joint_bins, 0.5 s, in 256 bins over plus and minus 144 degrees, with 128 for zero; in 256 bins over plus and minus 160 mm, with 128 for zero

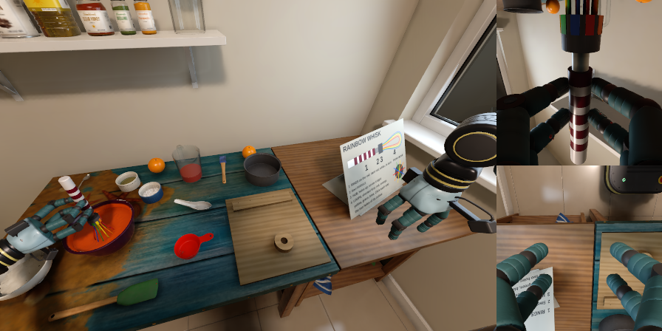R joints 90 110 -74 133 101 -102 -67, 285 -409 1021, 0 0 -100, 0 100 0, 59, tips 19 -38 131, 19 38 131, -19 37 131, -19 -38 131. L joints 11 20 32 85 98 -78 -165, 548 360 974, 72 -70 -1, 70 72 0, 15, tips 18 16 131, 19 -15 130, -19 -16 131, -19 15 130. Torso joints 680. Base. Camera 133 -20 1389, 75 -17 -64, -22 -97 0

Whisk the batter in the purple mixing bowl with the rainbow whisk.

128 128 128 128 128 128 128 136 128 128 128 128 128 128 128 128 128 128 128 128 132 131 128 121 129 126 126 1 128 128 128 128 128 128 128 128 128 128 128 128 128 128 128 128
